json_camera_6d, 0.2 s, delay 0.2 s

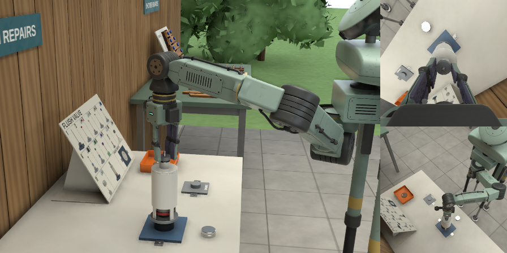R -71 74 1322, -1 96 29, -78 17 -61, 32. Base. Camera 691, 2 -96 -29
{"arm": {"position": [-0.071, 0.074, 1.322], "rotation": [0.631, 0.235, -0.739, -0.776, 0.174, -0.607], "gripper": 0.032}, "base": [0.000, 0.000, 0.000]}

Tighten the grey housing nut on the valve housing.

{"arm": {"position": [-0.071, 0.074, 1.322], "rotation": [0.185, 0.289, -0.939, -0.983, 0.038, -0.182], "gripper": 0.021}, "base": [0.000, 0.000, 0.000]}
